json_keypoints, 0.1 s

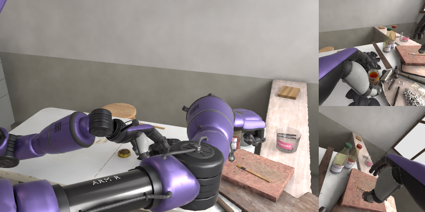R 1027 131 147, 24 5 -97, 95 19 24, 95, tips 26 21 218, 42 142 220, 11 142 219, -18 71 113, -37 68 104. L 747 308 60, 38 -37 -85, -70 -72 0, 95, tips 27 -21 218, 41 -143 220, 11 -143 219, -17 -70 116, -37 -68 104. Camera 220 -827 935, 38 81 -44, 90 -43 -2
{"right": {"points": [998.6, 125.0, 263.9, 972.3, 119.6, 133.5, 1081.9, 141.7, 161.5], "thumb": [25.8, 20.9, 217.7], "index": [41.8, 142.4, 219.6], "middle": [11.5, 142.4, 219.1], "ring": [-17.7, 71.5, 113.2], "little": [-37.3, 68.2, 104.1]}, "left": {"points": [701.7, 352.5, 161.4, 707.1, 266.7, 59.8, 787.4, 349.4, 59.6], "thumb": [26.6, -21.3, 217.7], "index": [41.3, -142.6, 219.7], "middle": [10.7, -143.1, 219.3], "ring": [-17.3, -70.2, 115.9], "little": [-37.0, -68.2, 104.0]}}

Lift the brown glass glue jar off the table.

{"right": {"points": [998.0, 125.2, 265.2, 971.5, 119.8, 134.7, 1081.5, 142.1, 162.8], "thumb": [25.9, 21.0, 217.8], "index": [41.9, 142.7, 219.6], "middle": [11.4, 142.5, 219.1], "ring": [-17.7, 70.5, 115.1], "little": [-36.5, 68.2, 104.4]}, "left": {"points": [701.5, 352.5, 161.8, 706.8, 266.6, 60.1, 787.4, 349.7, 60.0], "thumb": [26.6, -21.4, 217.7], "index": [42.0, -142.5, 219.8], "middle": [10.7, -143.2, 219.3], "ring": [-17.4, -70.2, 116.1], "little": [-37.1, -68.2, 103.6]}}
